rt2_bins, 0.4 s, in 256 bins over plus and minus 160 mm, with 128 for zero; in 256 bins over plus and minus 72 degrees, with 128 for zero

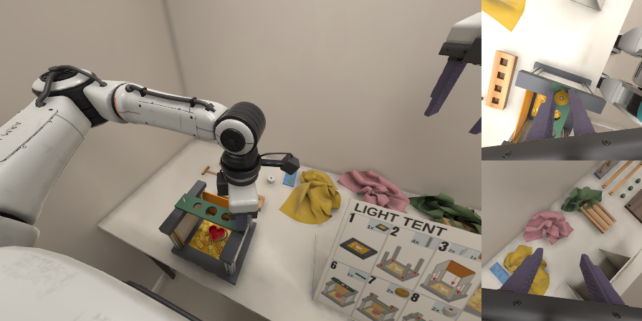R 604 -266 414, 20 -27 -94, -79 -61 0, 69. L 339 108 189, 0 0 -100, -89 -45 0, 24. Base. Head 22 41. Camera 148 32 566, 70 28 -66, 37 -93 0

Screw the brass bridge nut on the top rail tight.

0 128 128 128 128 128 128 117 128 128 128 128 128 114 177 128 128 128 128 128
